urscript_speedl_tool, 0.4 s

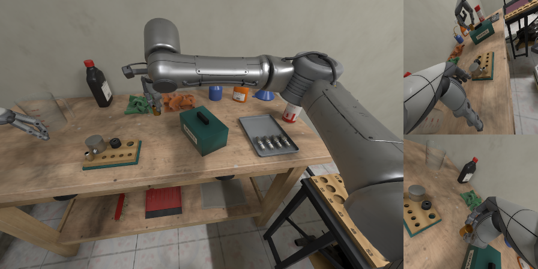R -155 299 475, 1 100 -1, -53 1 85, 17, tips 16 32 134, 26 67 135, 6 65 135, -12 47 60. L -534 343 330, 0 100 0, -73 0 -68, 104, tips 9 10 133, 25 -112 135, 6 -113 135, -11 -113 131. Base. Head -8 42. Camera 646, 0 67 74, 100 0 0

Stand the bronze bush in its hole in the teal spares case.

speedl(in_tool([0.197, 0.083, 0.021, -0.02, 0.01, 0.17]), a=5) # right
rq_move(249) # right
set_thumb([0.000, 0.000, 0.000]) # right
set_index([0.000, 0.000, 0.000]) # right
set_middle([0.000, 0.000, 0.000]) # right
set_ring([0.000, 0.000, 0.000]) # right
speedl(in_tool([0.000, 0.000, 0.000, 0.00, 0.00, 0.00]), a=5) # left
rq_move(0) # left
set_thumb([0.000, 0.000, 0.000]) # left
set_index([0.000, 0.000, 0.000]) # left
set_middle([0.000, 0.000, 0.000]) # left
set_ring([0.000, 0.000, 0.000]) # left
set_base([0.000, 0.000, 0.000])
set_head([0.00, 0.00])
